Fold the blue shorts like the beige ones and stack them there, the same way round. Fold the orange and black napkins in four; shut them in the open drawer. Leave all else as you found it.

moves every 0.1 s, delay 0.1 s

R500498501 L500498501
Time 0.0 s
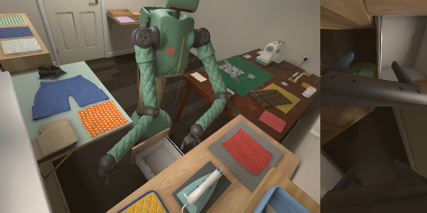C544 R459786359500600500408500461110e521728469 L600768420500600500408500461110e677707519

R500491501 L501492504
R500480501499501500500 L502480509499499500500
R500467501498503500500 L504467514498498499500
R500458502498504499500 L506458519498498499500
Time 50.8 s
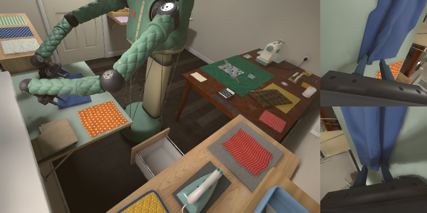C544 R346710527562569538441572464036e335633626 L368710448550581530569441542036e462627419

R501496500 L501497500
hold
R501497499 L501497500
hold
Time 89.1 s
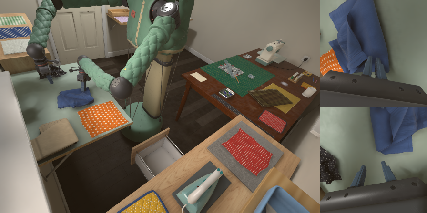C544 R342690478508600505551500414044e324594595 L388712487498592461507539592010e473636418

R502498499 L501499500500500500497
L501498500
R502498499
hold
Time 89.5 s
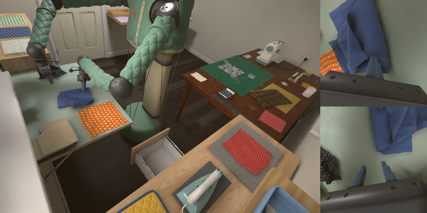C544 R342690478508600505551500414044e324594595 L388712487497592461507539592000e473636418

hold
hold
L501499496
L501499491
L500499486
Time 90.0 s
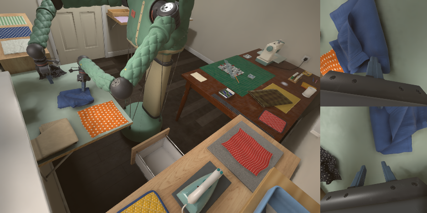C544 R342690478508600505551500414044e324594595 L388712486497592461507539592000e473636417

L500499483
L500499482
L500499482
L500499482
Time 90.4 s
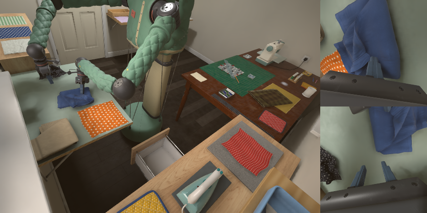C544 R342690478508600505551500414044e324594595 L388712479497592461507539592000e477634415

L500499482
L500498482e505493494
L500498482e504492494
L500499482
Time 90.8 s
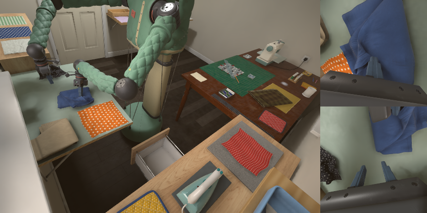C544 R342690478508600505551500414044e324594595 L388712471497592461507539592000e480631412

L500499483
L499499483
L499498483
L500499482
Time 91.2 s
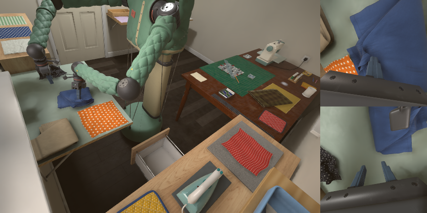C544 R342690478508600505551500414044e324594595 L387712464497592461507539592000e483629409

L500499482
L499499483
L499498483
R501499501 L499498482
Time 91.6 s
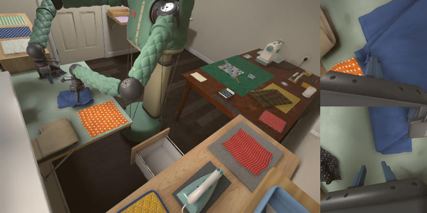C544 R342690478508600505551500414044e324594595 L387712456497592461507539592000e486627407

L499498482
L499498483e501494497
L499498482
L499498482
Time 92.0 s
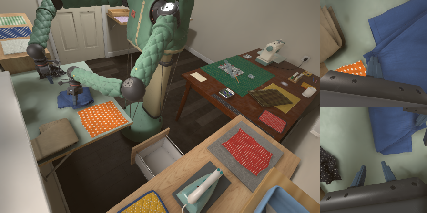C544 R342690478508600505551500414044e324594595 L386712449497592461507539592000e489625405

L499498483
L499498483
L500497483
L500497483
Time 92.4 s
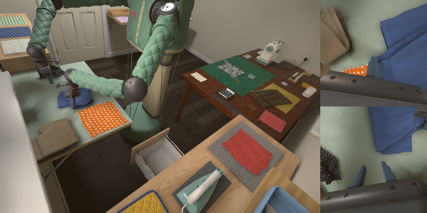C544 R342690478508600505551500414044e324594595 L386712441497592461507539592000e492622403

L499496483
L499496487
L500496491
hold
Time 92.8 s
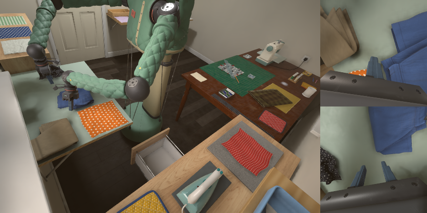C544 R342690478508600505551500414044e324594595 L385711434497592461507539592000e494621402

L500498499
hold
hold
R502501500499501499506 L502489505501496500540
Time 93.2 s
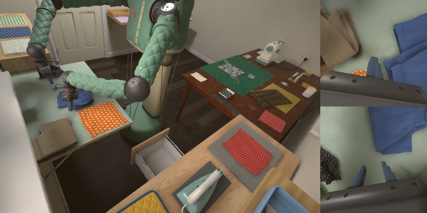C544 R342690478508600505551500414044e324594595 L385710433497592461507539592000e495620401

R504503499497503498500 L502479508503493501540e494496500
R506504498496503498500 L503474513504490501540
R508505498496503498500 L504476518504489501532
R509505497496502499500e502507498 L508484523504490500500
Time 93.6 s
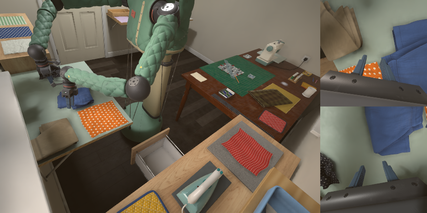C544 R344692477511599501548496413050e324596596 L386703437500594465496535594049e495619400

R509505497495502499500 L510491527503491501500
R509504497495501499500 L512495532502492501500
R510505497495500499500 L514496537502492501500
R510504497495500499500 L515496540502492501500e492512508
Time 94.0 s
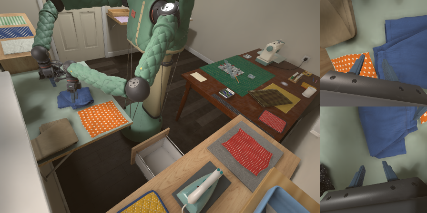C544 R348694475513599495546489412050e324598598 L390699449503595469484531594051e495621402

R510504498495500499500 L516497540502493501500e491512508
R509503498495500499500 L515497542502493500500e490515510
R509504498496500499500 L512498542503492500500e488517512
R509505498496501499500 L508498542503492501500e486516513
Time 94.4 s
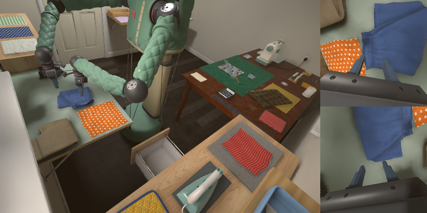C544 R351696474514598488546483413050e325601599 L396698466505596472474528592051e493626404

R510507500496501499500 L504499539502492501500
R508507501496500499500 L499500535502493501500
R507507502496500499500 L494501533501493501500
R507509503 L490507530500493501500
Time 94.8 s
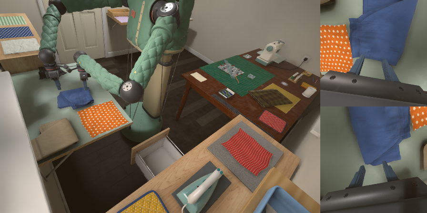C544 R355699474516597482545477414050e325605601 L396699481506597476463524590051e487633410

R507512504 L488514529500493502500
R506510503 L489514522500494502500
R504507502 L492511516500496501500e486509513
R503503501 L496506508
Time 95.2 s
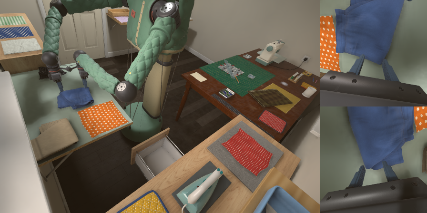C544 R357704475516597481545476414050e326608603 L391704492507597477454524586051e479641418

L499501503
hold
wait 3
L501498499
L502498498
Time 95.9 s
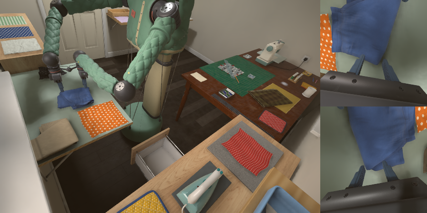C544 R357705475516597481545476414050e326608603 L390705493507597477454524585051e477641419

hold
hold
L501499500
hold
R502502500 L500502500
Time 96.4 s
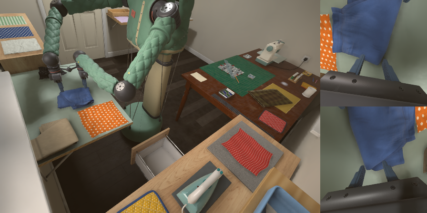C544 R357705475516597481545476414050e326608603 L390705493507597477454524585051e477641419

R503507501 L500507500
R504511502 L500511500
R504512502500500501500 L499512499
R504511501 L499512499
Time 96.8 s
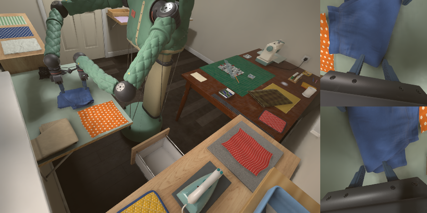C544 R358709476516597481545476414050e327610603 L390709492507597477454524585051e478642420

R504511501 L500512500
R504509501e503506490 L500509500
hold
L501500500
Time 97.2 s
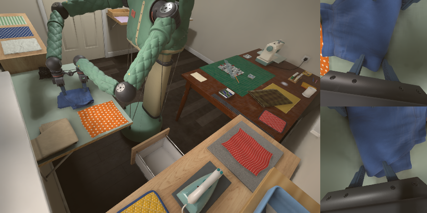C544 R359713476515597481545476414050e327612602 L389713492507597477454524585051e478644421

hold
R501499500
R501500500
R501501500 L501500500
R502501500 L501502500
